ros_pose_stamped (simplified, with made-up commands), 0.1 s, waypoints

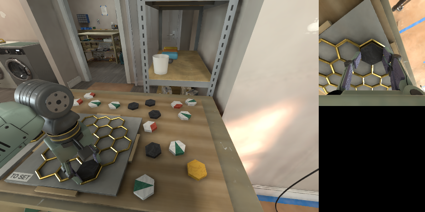R 427 267 53, 0 0 -100, -89 46 0, 57. Base. Head 8 35. Camera 243 13 431, 81 12 -57, 15 -99 0
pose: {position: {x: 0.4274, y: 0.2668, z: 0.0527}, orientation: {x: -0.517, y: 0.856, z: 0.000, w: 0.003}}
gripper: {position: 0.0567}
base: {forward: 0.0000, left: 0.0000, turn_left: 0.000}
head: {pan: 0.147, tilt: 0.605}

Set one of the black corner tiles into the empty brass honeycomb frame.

pose: {position: {x: 0.4274, y: 0.2668, z: 0.0497}, orientation: {x: -0.514, y: 0.858, z: -0.001, w: 0.004}}
gripper: {position: 0.0669}
base: {forward: 0.0007, left: -0.0001, turn_left: 0.000}
